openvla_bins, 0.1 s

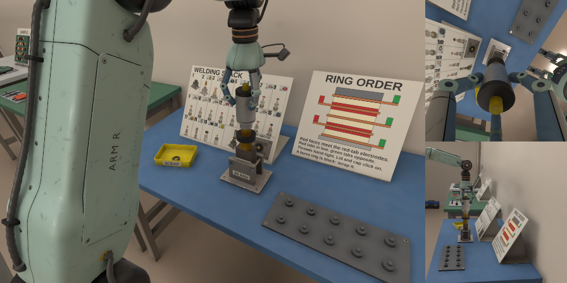R 88 -111 636, 9 82 57, -65 48 -60, 51, tips 0 -34 147, 29 17 147, -28 16 147. Base. Camera 559, -8 -82 -57

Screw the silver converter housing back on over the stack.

128 128 128 128 128 128 59 128 139 124 116 121 122 140 121 122 128 128 128
